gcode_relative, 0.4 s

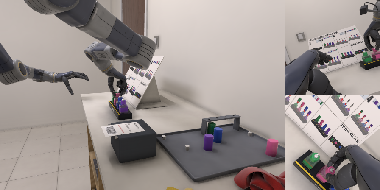R 557 -84 923, 0 2 -100, 83 -55 -1, 13, tips 15 33 123, 23 61 125, 6 61 124, -10 43 56, -22 41 51. L 604 199 929, 16 -73 -66, -57 48 -66, 96, tips 15 12 123, 21 -106 124, 4 -106 125, -13 -107 122, -28 -104 102. Base. Camera -263 -584 1149, 89 39 -24, 41 -91 1

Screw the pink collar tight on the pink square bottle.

T1 G91 G1 X1.3 Y0.4 Z-0.4 A-0.4 B0.0 C-40.4 S0.0
T1 M100 (middle) -0.6 -1.2 -0.1
T2 G91 G1 X0.1 Y0.3 Z-0.1
